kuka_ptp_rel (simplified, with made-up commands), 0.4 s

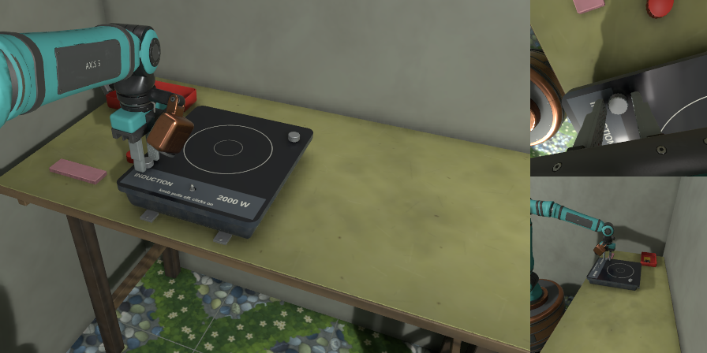R joints -35 6 101 0 73 105, 589 368 77, 0 0 -100, 94 34 0, 34. Base. Camera 175 -365 639, 57 56 -59, 71 -70 1

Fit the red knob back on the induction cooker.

PTP_REL {A1 -0.74, A2 0.59, A3 -3.41, A4 -0.02, A5 2.87, A6 -0.73}
